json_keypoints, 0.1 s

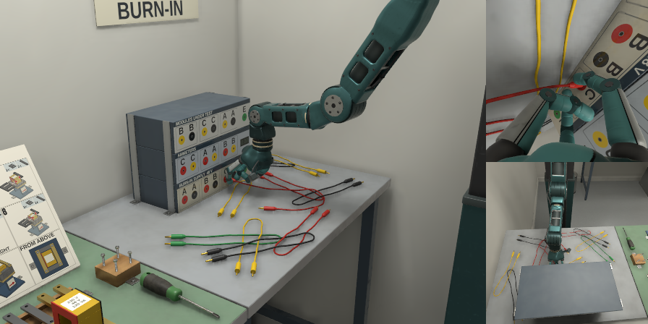R 602 -46 883, 64 1 -77, 77 0 64, 30, tips 0 30 107, 17 10 152, -17 10 153. Base. Camera -220 1080 1441, 54 -77 -34, -82 -58 -1
{"arm": {"points": [525.5, -46.5, 975.1, 583.0, -45.6, 866.8, 621.3, -45.4, 898.7], "thumb": [0.0, 29.6, 106.7], "index": [17.2, 9.9, 152.2], "middle": [-17.4, 10.1, 152.5]}, "base": [0.0, 0.0, 0.000]}

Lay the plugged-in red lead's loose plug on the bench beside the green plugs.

{"arm": {"points": [514.8, -46.6, 988.1, 572.2, -45.7, 879.8, 610.7, -45.5, 911.7], "thumb": [0.0, 29.5, 106.1], "index": [17.3, 9.5, 152.3], "middle": [-17.4, 9.8, 152.5]}, "base": [0.1, 0.0, 0.000]}
